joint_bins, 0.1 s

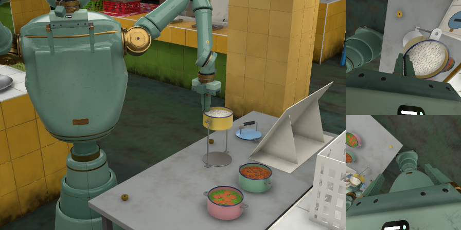R joints 137 10 -91 88 -89 120 -140, 348 9 1328, 0 0 -100, 0 -100 0, 110. L joints 29 133 -80 136 100 -36 -33, 131 502 996, 1 1 -100, 75 66 1, 5. Torso joints 392. Base. Camera 1684 70 1661, -90 17 -40, 19 98 -1

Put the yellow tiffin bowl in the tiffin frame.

128 129 128 129 128 128 128 255 127 126 128 128 122 129 133 0 128 128 128 128
